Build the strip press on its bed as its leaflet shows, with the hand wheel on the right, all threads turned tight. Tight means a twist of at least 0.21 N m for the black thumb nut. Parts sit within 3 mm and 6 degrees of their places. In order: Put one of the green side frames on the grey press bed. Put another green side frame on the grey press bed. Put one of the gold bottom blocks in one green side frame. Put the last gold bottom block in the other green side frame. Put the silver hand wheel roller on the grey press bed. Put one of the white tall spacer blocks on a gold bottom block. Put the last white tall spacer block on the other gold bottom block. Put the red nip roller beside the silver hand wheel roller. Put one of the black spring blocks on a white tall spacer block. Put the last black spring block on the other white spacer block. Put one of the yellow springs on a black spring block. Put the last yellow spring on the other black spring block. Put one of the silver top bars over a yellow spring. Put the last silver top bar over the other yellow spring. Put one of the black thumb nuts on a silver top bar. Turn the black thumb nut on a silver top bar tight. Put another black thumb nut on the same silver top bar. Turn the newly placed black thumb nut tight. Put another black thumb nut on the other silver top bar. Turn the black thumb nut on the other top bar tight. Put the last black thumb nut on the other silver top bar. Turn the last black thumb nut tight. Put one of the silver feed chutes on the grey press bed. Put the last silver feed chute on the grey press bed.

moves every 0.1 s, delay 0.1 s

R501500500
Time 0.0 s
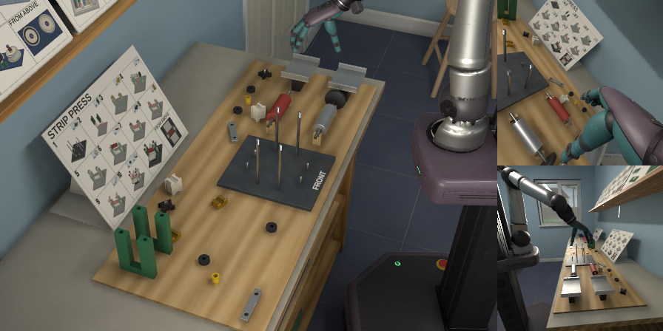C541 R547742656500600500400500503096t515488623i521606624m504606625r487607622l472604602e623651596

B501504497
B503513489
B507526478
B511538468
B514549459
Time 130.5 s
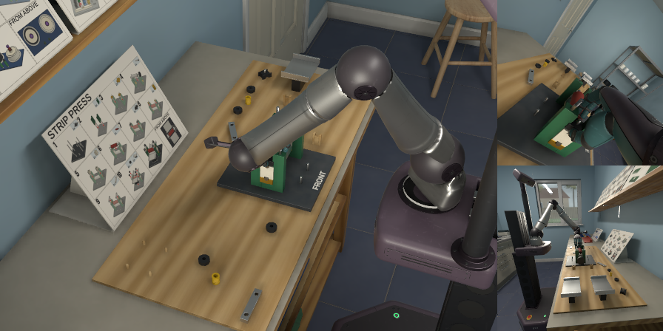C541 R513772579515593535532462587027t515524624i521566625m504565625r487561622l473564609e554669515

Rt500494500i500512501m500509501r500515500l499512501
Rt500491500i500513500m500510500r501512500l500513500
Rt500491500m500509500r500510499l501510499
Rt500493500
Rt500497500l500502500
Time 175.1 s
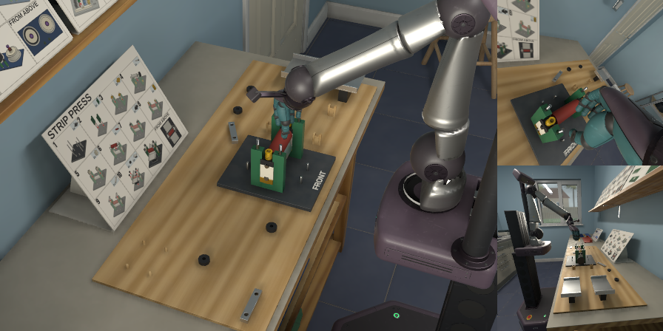C541 R520753574499600503480497598034t515522624i521572625m504571625r488572622l472574609e600650536

R488515434499479500500
R488515434499479500500
R488515434499479499500
R488515434499479499500
R487515434499479500500
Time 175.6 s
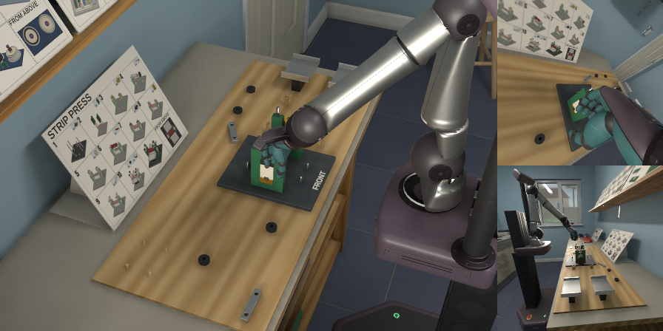C541 R515759548499600502453498588034t515522624i521572625m504571625r488572622l472574609e597650536

R488515434499479500500
R488515434499479500500
R488515434499480500500e467507495
R488515434499479500500
R488516435499479500500
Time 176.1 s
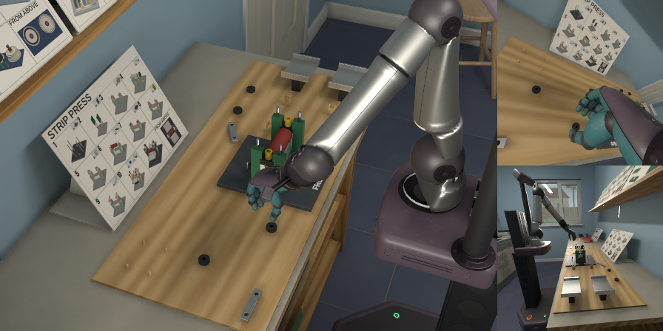C541 R509766519499600501428499570034t515522624i521572625m504571625r488572622l472574609e585652534

R488517436499479500500
R489524438499481500500
R490532444499483500500
R493543456499486500500
R495549470499490500500
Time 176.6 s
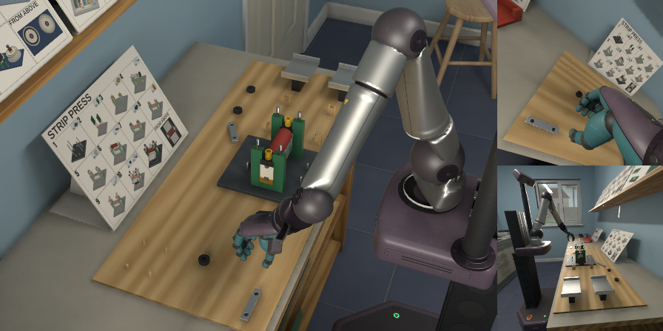C541 R504775492500600500411500546034t515522624i521572625m504571625r488572622l472574609e568658527

R498545485
R500535494
R501520499
hold
hold
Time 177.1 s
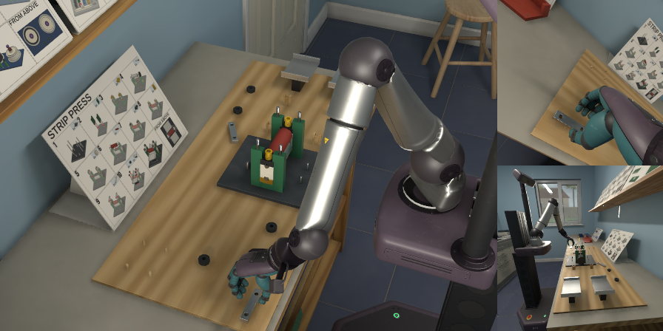C541 R502792483500600500407500538034t515522624i521572625m504571625r488572622l472574609e555667518

R501500501500499500500
hold
hold
R501506501
R500512501
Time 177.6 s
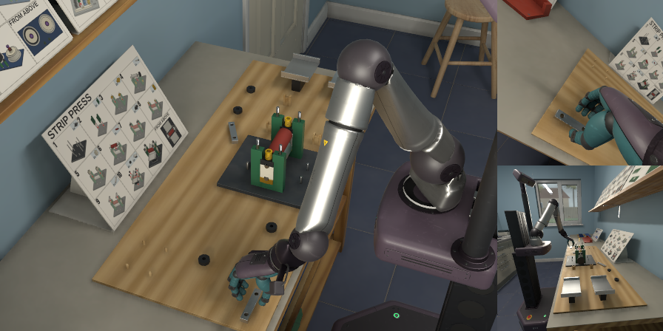C541 R502793484500600500407500537034t515522624i521572625m504571625r488572622l472574609e554668518

R500517501e486512494
R500516500e487511494
R501511500e491508496
Re496504497
hold
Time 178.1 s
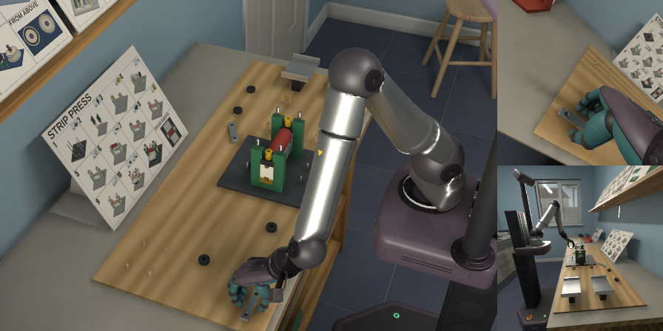C541 R502799484500600500407500537034t515522624i521572625m504571625r488572622l472574609e550671516

R502500501t500507500i500495500m500494500r500493500l500494500
Rt500512500i500489500m500488500r500488500l500488500
Rr500494500
Rt500506499i500496500m500495500r500494499l500495500
Ri500499500r500496499l500497500
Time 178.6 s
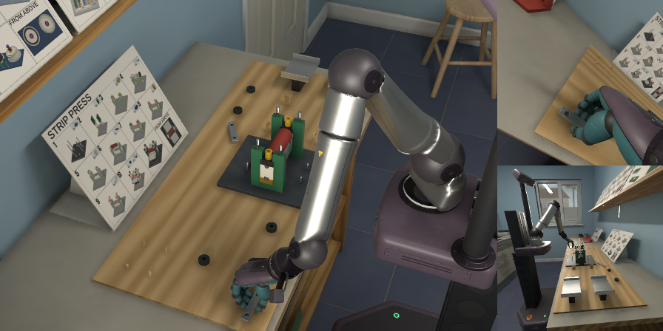C541 R502799483500600500407501537016t515530625i521562625m504561626r488563622l472563609e550671516

Rt501509497i500497499m500498499r500494500l500496500
Rt502518495i499493498m500496498
Rt503526491i499488496m500493497r500497499
Rt502524491r500495498
Rm501493497
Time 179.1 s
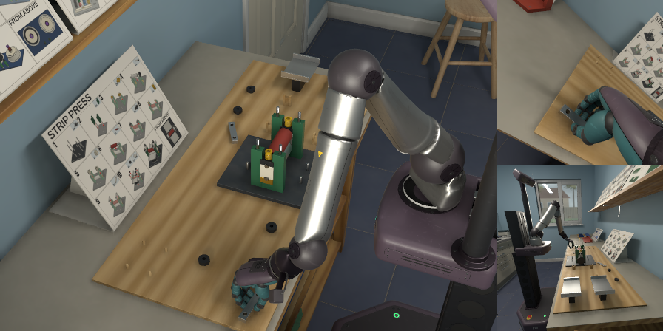C541 R502799484500600500407500537013t516534624i521562625m504560625r487558622l472559609e550671516

Rt501520493r501496499
Rt500518494i500489497m501494498
Rt500517494i500490497
Rt499516494i500491497m500495498
R501498500t499514495i500493497r500497499
R501489502t499513496i500493498m500496499
R501479506500497501500i499492498
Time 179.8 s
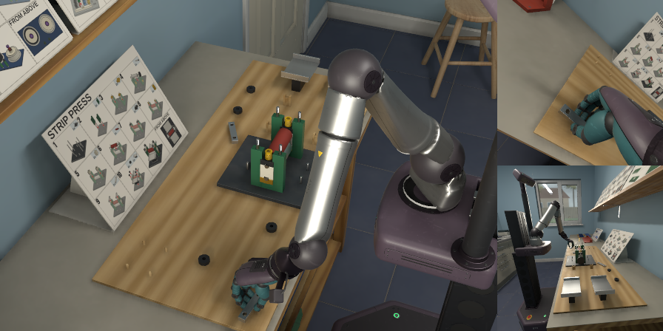C541 R502799484500600500407500537013t516533624i521562625m504560625r488558622l472559609e550671516

R503471521500489501500t499515495i499491497m500496498
R505468538500480501500
R507469553500474501500t498514495i500492497m500496498
R508471558500471501500t498514496
R509475555501472501500
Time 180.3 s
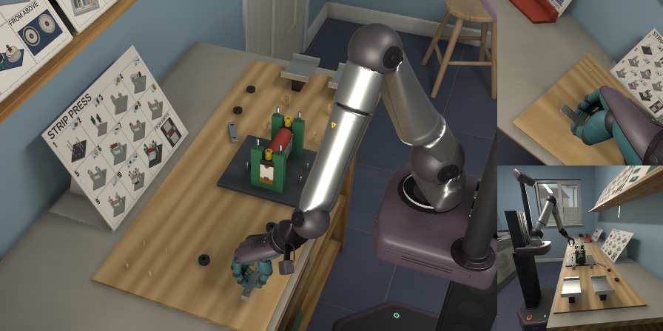C541 R503787497499600500401499515013t516533624i521562625m504560625r488557622l472559609e566659530

R509478549501474500500t499516495i500492498
R508481544500477500500
R507484538500481500500
R506487533500484500500t498514496
R505488528500486500500t498513496i500493498m500497499
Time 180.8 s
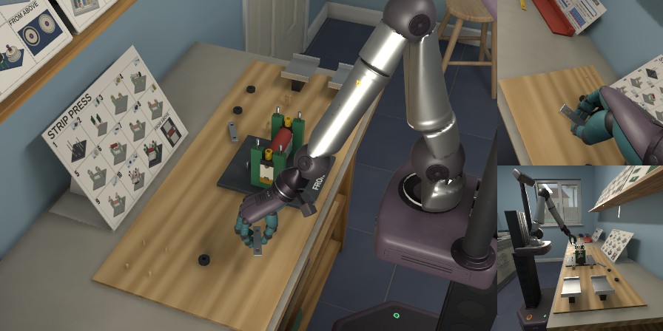C541 R506779515498600499402498482013t515533624i521562625m504560625r488557622l472559609e578654543

R504489527500486500500
R504487529500486500500t498512496i500494498
R504486533500484501500
R505484536500483501500t498511496e526507539
R505482540500480501500i499495498e526507532
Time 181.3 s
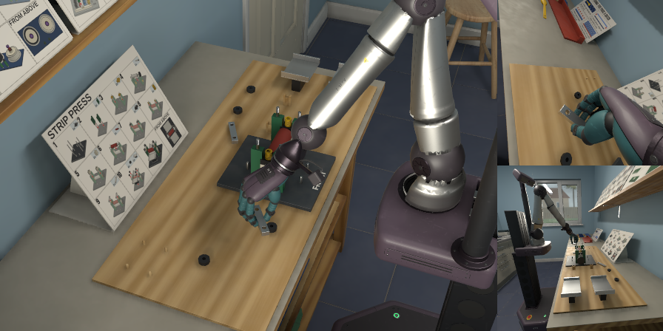C541 R508774528498600500409498458014t515532624i521561625m504560625r488557622l472559609e588656564

R506479547499476501500e525505521
R507476554499472500500t498514496i500494498r500496498e519503514
R508473560499470501500t499516495i500492498m501496499e511502507
R508472562499469501500t499518494i500491497e500501504
R509473562499468500500e491503505
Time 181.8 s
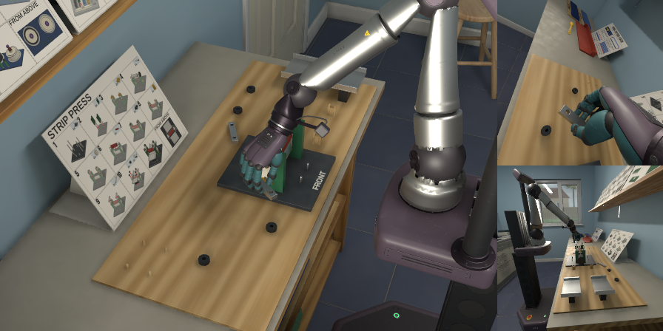C541 R510764550497600498432497427013t515532624i521561625m504560625r487557621l472559609e596658570

R509474562500468500500t498516494m500496498e483505507
R509476559500469500500t498516495i500492498e478507509
R508481553500473500500e476508509
R505495537500481499500e476508507
R503508521500489499500e479507505
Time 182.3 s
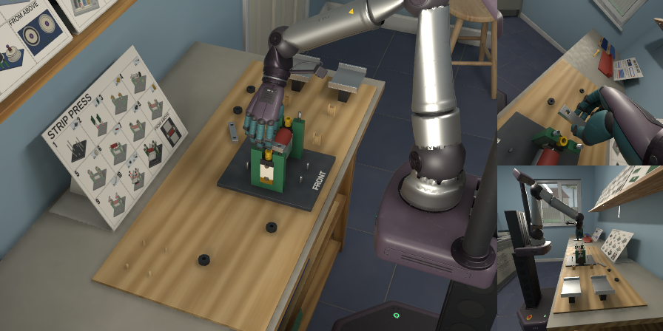C541 R514754575497600496470495405013t515532624i522561625m504559625r487557621l472559609e588660573

R501511508t498515496i499494498m500497499
R501506502t498514496r501497499
Rt498513496
Rt498512496i500494498m500498499
Rt498511496i500495498
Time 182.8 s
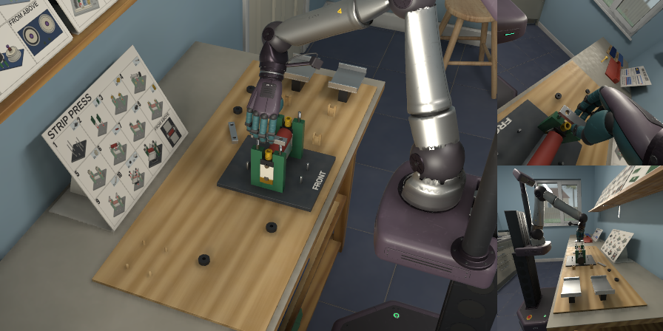C541 R514757578498600496476495403014t515532624i521561625m504560625r488557622l472559609e585661574

R501500500501500499500t498510497
R500500499502501499500
R500500499503501498500t498513496i500494498e495498493
R500501498503501498500t499515495i500493498m500497499
R500501498503501497500t499516495l500499500e493497489
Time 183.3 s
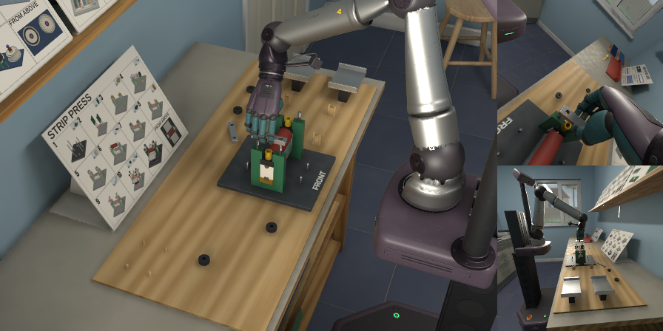C541 R514757578499600497476497403014t514532624i521561625m504560625r488557622l472559609e585661573

R500501498503502497500m500496499
R501501499503502497500r500496498e493498490
R501503499
R501504500t498514496e493500495
R501506500
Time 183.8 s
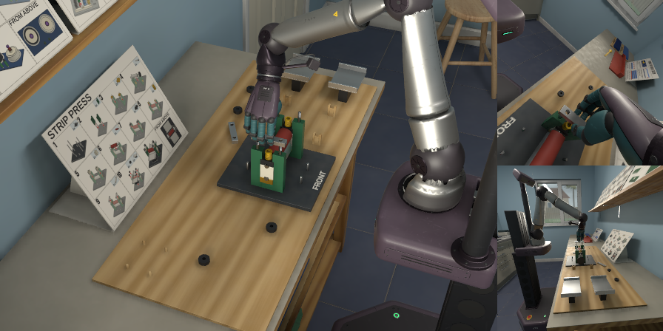C541 R514758578504600502473503404013t515532624i521561625m503560625r487557621l473558609e581660569

R501505500
Rt498513496m501497499r501497499
R501501500t498512496i500494498
hold
Rt498511497i499495499m500498499
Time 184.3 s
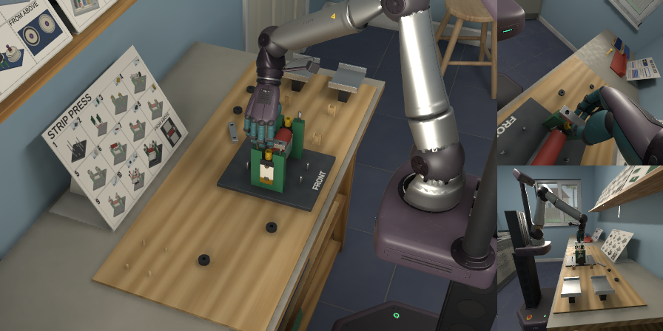C541 R514760578504600502473503404014t514532624i521561625m504560625r488557621l473558609e580660569

hold
R501501499t498512497m500497499
R501505499500501501500i500494498
R501510499
R501512500500502501500t499510497i500495498m500498499r500497499
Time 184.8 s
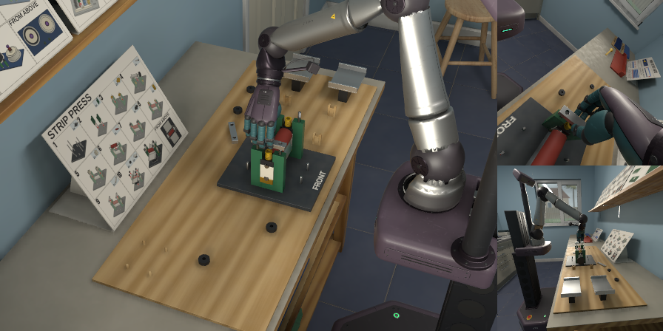C541 R514761578503600502473503404014t514532625i521561625m504560625r488557621l473558609e580661569

R501511500t499509497i500496499
R501508500i500497499r500498499
R501506499
Rt499510497i500495498
Rt499512497m500497499
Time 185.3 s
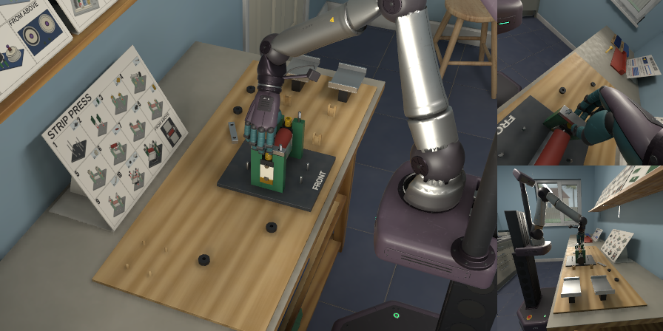C541 R514765578503600502472502404014t514531624i521561625m504560625r487558621l473558609e579661571

R501500500t500513496i500494498
Rt500514496
Rr501497499
Rt500510497i500496499m500498499r500498499
Rt500503500i500499500m500499500r500499500
Rt500499500i500501500m500501500r500501500l500501500
Rt500496500i500503500m500504500r500504500l500504500
Rt500495500i500506500m500507500r500507500l500507500
Rt500494499i500507500m500508500r500510500l499511500
Rt500497500i500504500m500505500r500507500l500509500
hold
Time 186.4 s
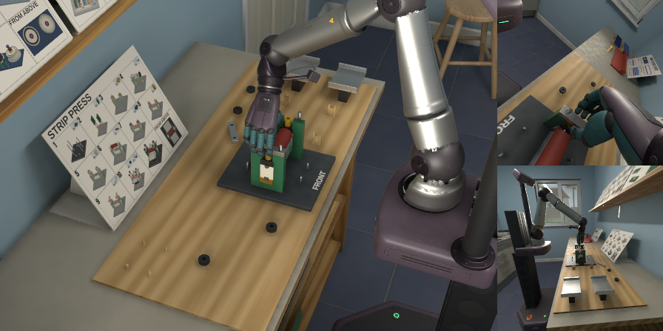C541 R514765578503600502472502404028t515525624i521568625m504568625r487567621l472567609e579662571

hold
Rl500501500
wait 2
R501489500
R501478500t501497500i500503501m500503500r500503500l500503500
R499464504500502501500
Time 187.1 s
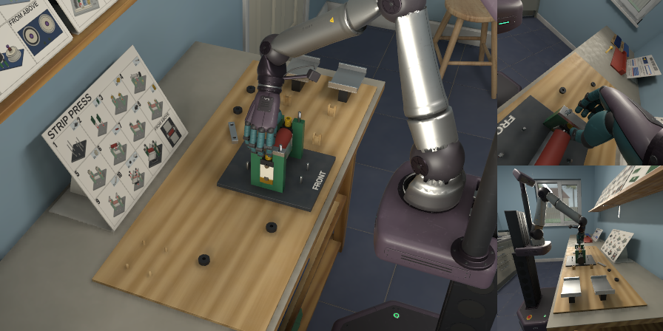C541 R514764578503600502472502404029t514525625i521569625m504569625r487569621l473571609e579661570

R497459511500506500500i500502500
R490471526500515500500t500499500
R484490541500523500500
R480510551499528501500e493512523
R479519555499530501500e490515527
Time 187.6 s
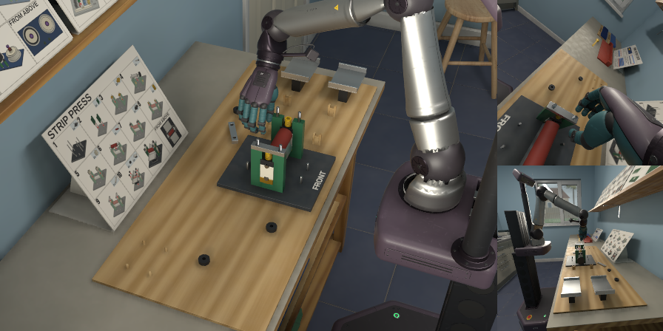C541 R510753587503600501454502411034t515522625i521571625m504571625r487572621l473574609e582659567

R479523556500531501500e489517527
R479524556501531501500e488517524
R479525555501531501500
R478525555501531502500
R478526554501531502500
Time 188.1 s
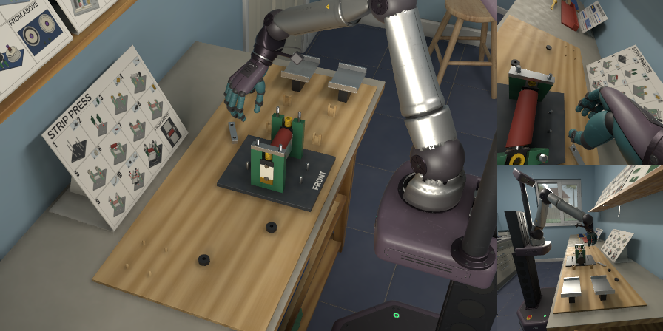C541 R500763611502600500420501440034t515522625i521571625m504571625r487572621l473574609e577667579

R479528553501530502500
R481535549501528501500
R483542542501524501500e483528523
R487549531501518501500e485530524
R492550520501512501500e489529523
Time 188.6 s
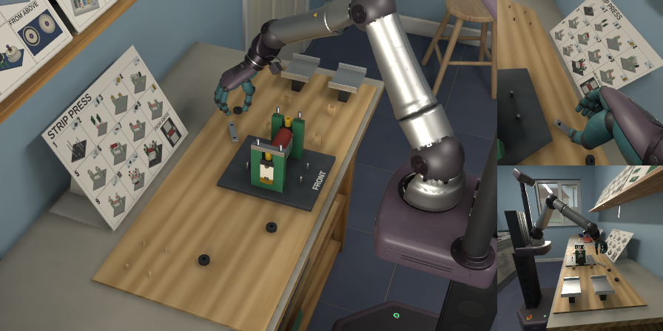C541 R491780634500600499402500480034t515522625i521571625m504572625r487572621l473574609e568679590

R497543510501507501500
R499533504
R500518501
hold
R500501499
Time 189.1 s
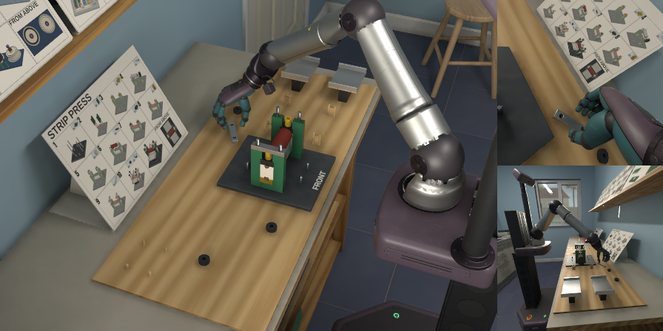C541 R490793637500600500401500486034t515522625i521571625m504572625r487572621l473574609e565686595

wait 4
R501499498
hold
hold
hold
R500506500
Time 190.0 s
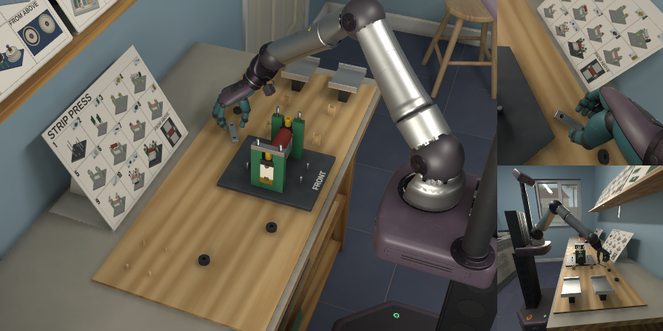C541 R490793636500600500401500486034t515522625i521571625m504572625r487572621l473574609e566686595

R500513500
R500518500
R500517499
R501511499
hold
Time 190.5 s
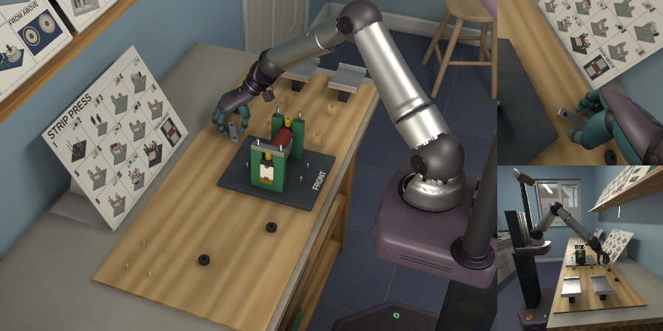C541 R489799636500600500401500486034t515522625i521571625m504572625r487572621l473574609e564689597

hold
Rt500507500i500495500m500494500r500494500l500494500
Rt500512500i500489500m500488500r500488500l500488500
Rt500505500i500496500m500497500r500495500l500494500
R500501499500500500500t501512497i500495499m501498499r500495500l500495500
Rt502523493i499490497m501495498r500497500l500497500
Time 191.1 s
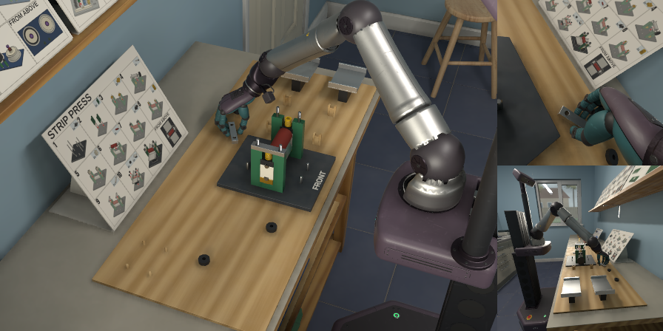C541 R490799636500600500401500486021t515529625i521564625m504564625r487563622l473565609e564690597

Rt503532487i499484495m501490497
Rt503530487i499483494m500491497r501494498l500497500
Rt503528487r501494498l500498500
Rt502526488l500498500
Rt502524489i499484494m500493497
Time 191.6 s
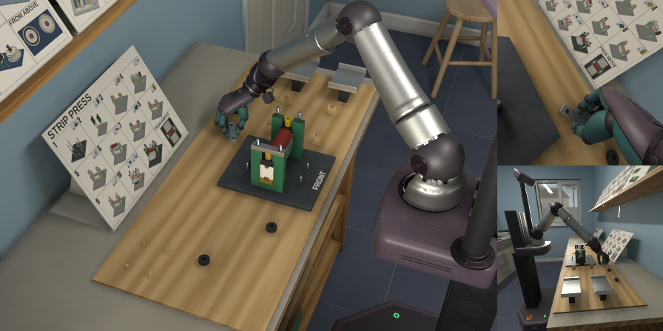C541 R490799636500600500401500486012t516535623i521563625m504562625r488561622l473561609e564690597

Rt501522491i499486496m500494498r500496499
Rt500521492i500487496r500497499
Rt500520492i500488496m501495498
Rt500518493i500489496
R501498499t499516494i500490497m500496498
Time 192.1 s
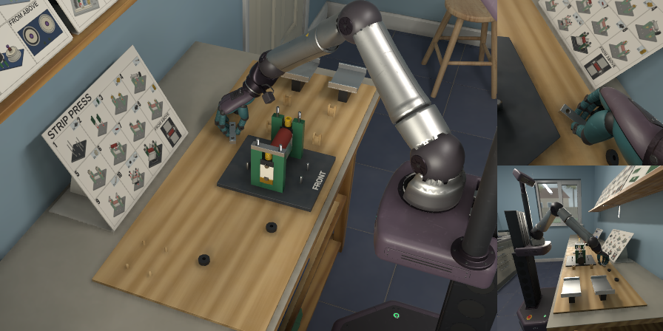C541 R489799636500600500401500486013t516535623i521563625m504562625r487560622l473560609e564690597

R501488500i500489497
R501475500e504487492
R500457500t499517494i499488496e506478485
R501443499e509472480
R505434496500496500500e511469477
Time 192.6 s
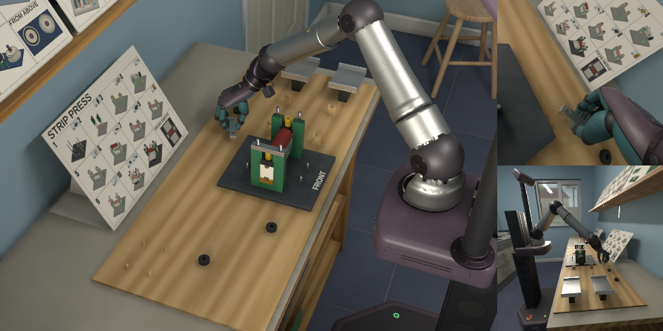C541 R490790637500600500401500486013t516534624i521562625m504562625r487560622l473560609e566683593

R511432493500491500500e515470478
R519436487500484500500e520473482
R527442482500477500500
R534452478499471501500
R538462476499468501500
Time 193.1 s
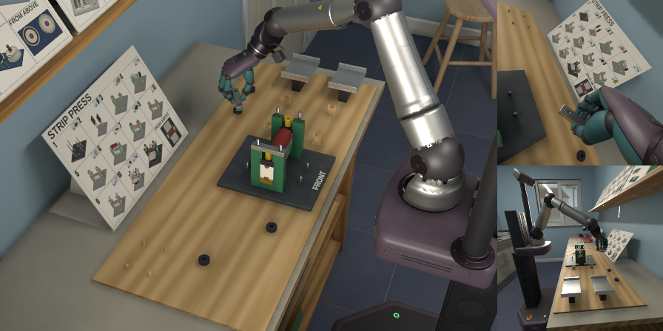C541 R496763632499600501406500467013t516534624i521562625m504562625r487560622l473560609e575672585

R539472475499467501500
R539478475499466501500
R539482475498466500500e515494499
R539483475498466500500e513494498
R539486475498466500500e506493493
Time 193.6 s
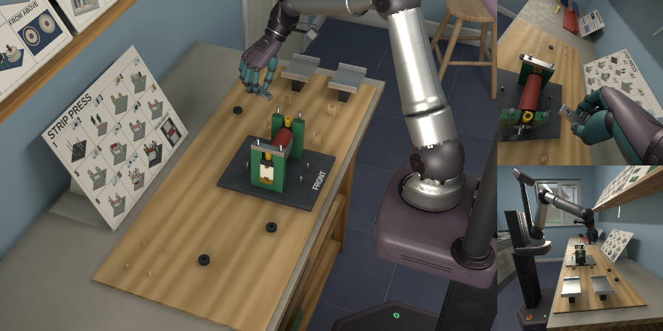C541 R511752622498600499429498429013t516534624i521562625m504562625r487560622l473560609e581668583

R537489476499467500500e502493490
R532500478499472500500e500496493
R526512482498478500500t498518494e500500499
R517522489498486500500
R509524494499492500500
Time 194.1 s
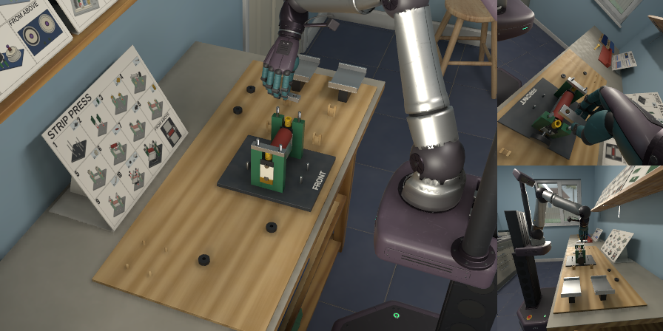C541 R525750613498600497466497406013t516534624i521562625m504562625r487560622l473560609e583665579

R504517498e492504503
hold
R501502499
Rt499517494i500490497r500498499
hold
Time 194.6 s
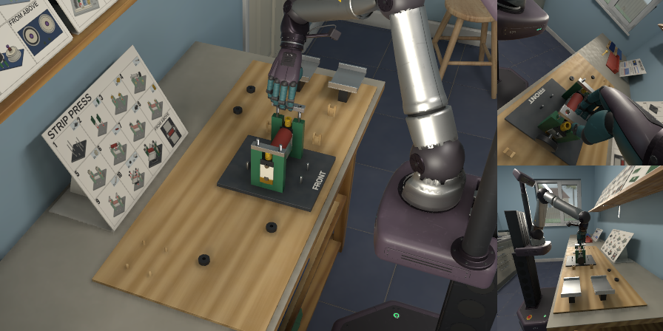C541 R527757612498600496473496404013t515534624i521562625m504562625r487560622l473560609e581666580

hold
R501500500501501499500
R500501499501502498500t498516494m501497499
R500502499502503498500
R500502499502503498500e495499495
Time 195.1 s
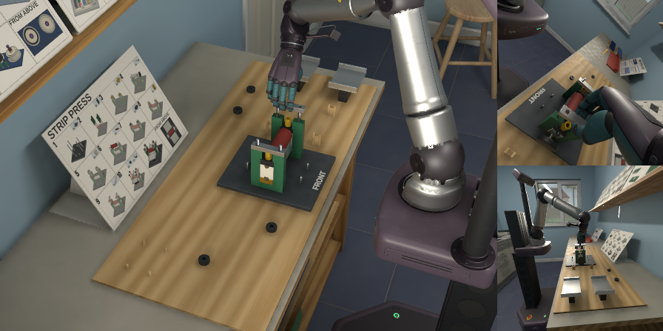C541 R527757612499600497472497404013t515534624i521562625m504562625r487561621l473560609e581666580

R501503499
R501504499e492500496
R501506499
R501506499
hold
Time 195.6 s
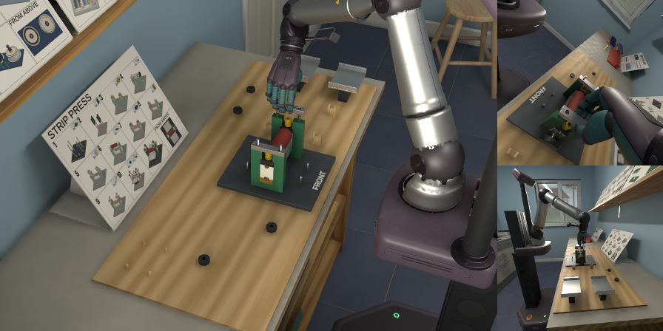C541 R527759612501600499469499405013t515534624i521562625m504562625r487561622l473560609e579666579

hold
hold
R501505499
R501509499500501500500t500516494
R501512499
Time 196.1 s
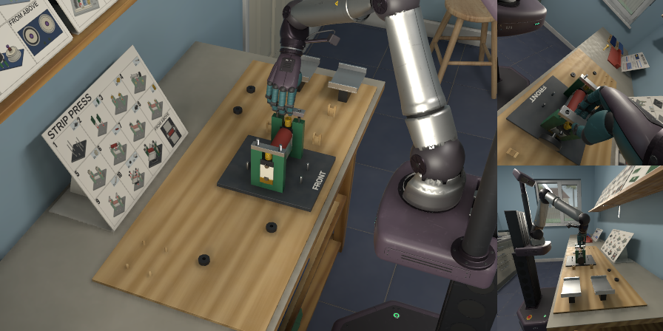C541 R527761611501600499469499405013t515534624i521562625m504562625r487561622l473560609e578666579

R500510499
R500508499500501500500
R501507499t500517494i500489496m500496499
R501504499
R501502499
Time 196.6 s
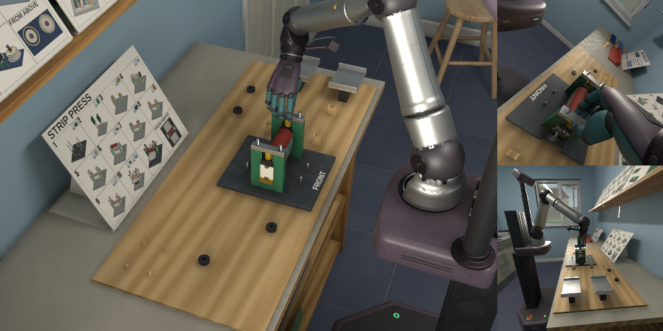C541 R527765611501600498468499405013t515534624i521562625m504562625r487561621l473560609e577667580

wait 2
Rt500509497i499494498m500498499r500499500
Rt500501500i500500501m500499500r500500501
Rt500498500i500502500m500502500r500502500l500502500
Rt500496500i501504500m500505500r500504499l500505500
R501500500t500494500i500506500m500506500r500507499l500508500
